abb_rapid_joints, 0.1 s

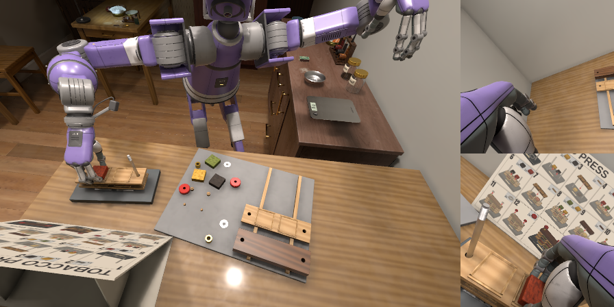R joints 142 114 -103 128 67 -68 36, 379 -461 905, 0 1 -100, 95 -31 0, 35, tips 15 20 124, 24 70 125, 6 71 125, -10 42 56. L joints 160 67 -70 106 96 -110 40, 419 300 1215, 0 0 -100, -100 0 0, 96, tips 15 12 123, 21 -106 124, 4 -106 125, -13 -107 122. Torso joints 333. Base. Camera 837 -228 1438, -61 22 -76, 29 96 4
T_ROB_R: MoveAbsJ [142.2,113.6,-102.7,127.9,66.6,-67.5,35.5], vmax, fine, tool0;
T_ROB_R: g_MoveTo 35.0;
T_ROB_R: Set_thumb [15.0,20.4,124.3];
T_ROB_R: Set_index [23.8,70.3,125.2];
T_ROB_R: Set_middle [6.2,70.6,125.1];
T_ROB_R: Set_ring [-9.8,42.4,56.2];
T_ROB_L: MoveAbsJ [159.9,66.6,-69.6,105.9,95.8,-109.7,40.5], vmax, fine, tool0;
T_ROB_L: g_MoveTo 96.0;
T_ROB_L: Set_thumb [15.1,12.0,123.1];
T_ROB_L: Set_index [21.1,-105.7,124.2];
T_ROB_L: Set_middle [4.0,-106.2,125.3];
T_ROB_L: Set_ring [-12.5,-106.9,121.5];
Set_torso [332.8];
Set_base [0.0,0.0,0.0];

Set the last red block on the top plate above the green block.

T_ROB_R: MoveAbsJ [142.1,113.3,-102.7,127.9,66.6,-67.6,35.7], vmax, fine, tool0;
T_ROB_R: g_MoveTo 21.3;
T_ROB_R: Set_thumb [15.0,19.4,124.3];
T_ROB_R: Set_index [23.8,69.3,125.2];
T_ROB_R: Set_middle [6.3,69.6,125.1];
T_ROB_R: Set_ring [-9.7,42.1,56.3];
Set_base [-0.2,-0.1,0.0];
